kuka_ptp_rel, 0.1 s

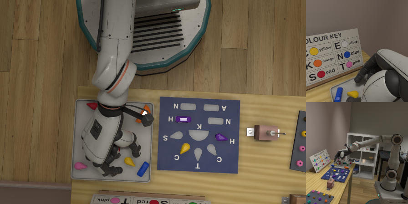R joints 16 -4 117 -14 22 53, 660 -130 51, 45 31 -83, 57 -82 0, 25, tips 21 34 177, 22 99 178, 9 62 105, -14 57 93, -30 56 84. Torso joints 285. Base. Camera 579 -42 1011, -7 1 -100, 15 99 0

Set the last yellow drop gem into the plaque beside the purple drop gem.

; hold
